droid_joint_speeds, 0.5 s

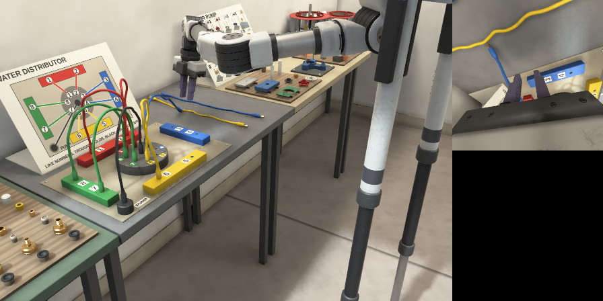R joints -58 83 90 87 -73 -93 -122, 797 176 108, 3 18 -98, -100 -5 -4, 26. Torso joints 681. Base. Camera -303 1047 641, 64 -61 -47, -70 -72 -2

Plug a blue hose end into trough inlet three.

[0.24, -0.15, -0.19, -0.53, -0.16, 0.15, -0.29, 0.76, 0.002, 0.000, 0.000, 0.000]
